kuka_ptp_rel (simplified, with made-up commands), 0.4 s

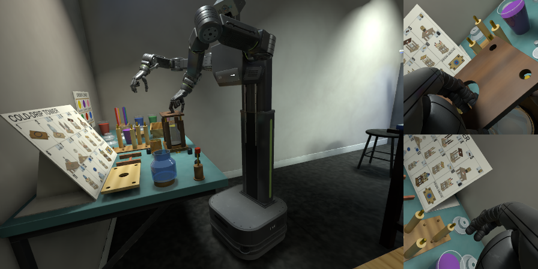R joints 105 72 -102 110 79 -57 28, 532 -301 1057, 0 0 -100, 97 26 0, 57, tips 12 4 104, 20 74 105, 5 74 105, -9 34 55, -18 33 50. L joints 104 5 -122 118 48 -66 115, 411 -69 928, 0 0 -100, -96 27 0, 24, tips 13 -22 104, 19 -58 105, 5 -58 105, -9 -36 47, -18 -35 43. Torso joints 744. Base. Camera 803 832 1032, -49 -84 -24, -85 52 -7

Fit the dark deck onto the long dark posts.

L: PTP_REL {A1 -0.27, A2 -0.02, A3 -0.09, A4 -0.10, A5 -0.26, A6 -0.04, A7 0.05}
L: GRIP(8.7)
